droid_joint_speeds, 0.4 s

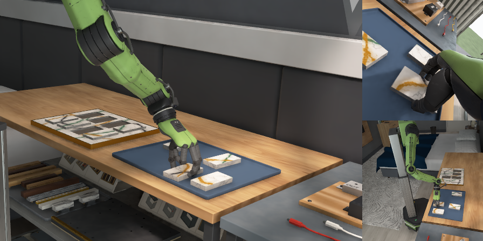R joints -23 35 82 -76 121, 196 -506 22, 0 -1 -100, -37 -93 1, 52, tips 15 13 124, 24 80 125, 6 80 125, -10 40 66. Torso joints 903. Base. Camera -1050 -930 518, 91 32 -26, 34 -94 5

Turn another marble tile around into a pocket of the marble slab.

[-0.07, 0.05, 0.16, -0.11, 0.06, 0.64, 0.006, 0.056, -0.024, -0.004, -0.036, -0.010, -0.002, -0.034, -0.011, 0.000, 0.000, -0.007, 0.000, 0.000, 0.000, 0.000]
